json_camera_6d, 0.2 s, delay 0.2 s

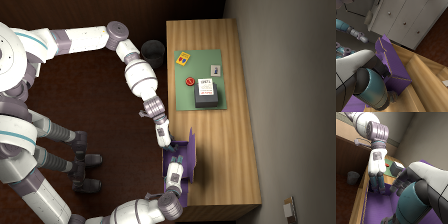R 24 274 1494, 0 5 100, 29 -95 5, 66, tips 21 15 153, 30 101 155, 6 102 155. L 28 162 1640, 50 35 80, -1 -92 40, 4, tips 21 -48 152, 29 -72 153, 6 -72 153. Base. Camera 2393, -3 -42 -91
{"right": {"position": [0.024, 0.274, 1.494], "rotation": [-0.956, -0.294, 0.019, 0.295, -0.954, 0.050], "gripper": 0.066, "thumb": [0.021, 0.015, 0.153], "index": [0.030, 0.101, 0.155], "middle": [0.006, 0.102, 0.155]}, "left": {"position": [0.028, 0.162, 1.640], "rotation": [-0.867, 0.208, 0.453, -0.009, -0.915, 0.403], "gripper": 0.004, "thumb": [0.021, -0.048, 0.152], "index": [0.029, -0.072, 0.153], "middle": [0.006, -0.072, 0.153]}, "base": [0.000, 0.000, 0.000]}

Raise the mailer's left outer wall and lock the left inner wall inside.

{"right": {"position": [0.045, 0.210, 1.528], "rotation": [-0.987, -0.044, 0.157, 0.074, -0.980, 0.187], "gripper": 0.051, "thumb": [0.021, 0.022, 0.153], "index": [0.030, 0.093, 0.155], "middle": [0.006, 0.093, 0.155]}, "left": {"position": [0.029, 0.165, 1.646], "rotation": [-0.869, 0.206, 0.450, -0.012, -0.918, 0.397], "gripper": 0.000, "thumb": [0.024, -0.066, 0.145], "index": [0.030, -0.066, 0.150], "middle": [0.006, -0.065, 0.150]}, "base": [0.000, 0.000, 0.000]}
